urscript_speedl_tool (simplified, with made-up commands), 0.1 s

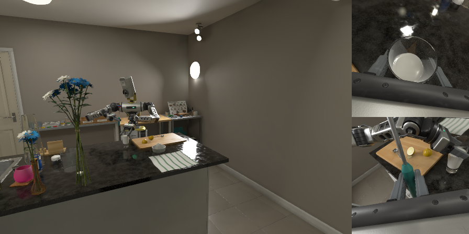R -605 391 1951, 91 37 -21, -22 0 -97, 19. L -493 483 1720, -33 58 -74, -91 0 40, 73. Base. Camera 608, 0 18 98, 100 1 0

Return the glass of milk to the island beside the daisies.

right: speedl(in_tool([0.000, 0.000, 0.000, 0.00, 0.00, 0.00]), a=5)
right: rq_move(255)
left: speedl(in_tool([0.085, -0.002, -0.070, 0.00, 0.00, 0.00]), a=5)
left: rq_move(109)
set_base([0.000, 0.000, 0.00])
